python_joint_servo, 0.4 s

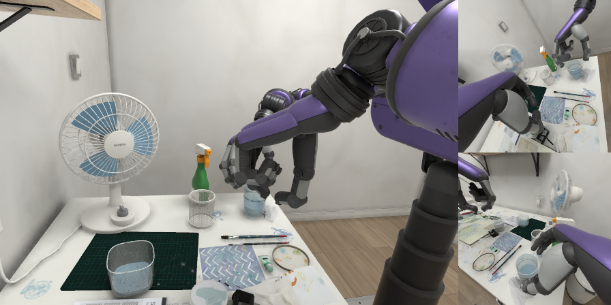R joints 26 68 -36 140 53 -49 65, 545 -223 867, -8 55 -83, 99 17 2, 100, tips 26 18 218, 42 145 219, 12 145 220, -17 71 115, -37 68 104. L joints 87 44 -76 127 68 -71 37, 614 105 976, 1 2 -100, -68 73 1, 1, tips 30 -62 196, 34 -103 198, 8 -76 130, -17 -70 116, -38 -68 104. Torso joints 403. Camera 816 567 1247, -21 -92 -33, -98 19 7
right.servo_j([0.448, 1.193, -0.629, 2.436, 0.931, -0.851, 1.129])
right.gripper.move(0.100)
right.move_thumb(0.026, 0.018, 0.218)
right.move_index(0.042, 0.145, 0.219)
right.move_middle(0.012, 0.145, 0.220)
right.move_ring(-0.017, 0.071, 0.115)
right.move_little(-0.037, 0.068, 0.104)
left.servo_j([1.521, 0.764, -1.329, 2.225, 1.194, -1.238, 0.653])
left.gripper.move(0.001)
left.move_thumb(0.030, -0.062, 0.196)
left.move_index(0.034, -0.103, 0.198)
left.move_middle(0.008, -0.076, 0.130)
left.move_ring(-0.017, -0.070, 0.116)
left.move_little(-0.038, -0.068, 0.104)
torso.move(0.403)

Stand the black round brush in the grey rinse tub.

right.servo_j([0.498, 1.376, -0.550, 2.431, 1.202, -0.772, 1.034])
right.move_thumb(0.026, 0.019, 0.218)
right.move_middle(0.012, 0.146, 0.220)
left.servo_j([1.408, 0.686, -1.400, 2.129, 1.261, -1.029, 0.256])
left.move_index(0.035, -0.103, 0.198)
left.move_little(-0.037, -0.068, 0.105)
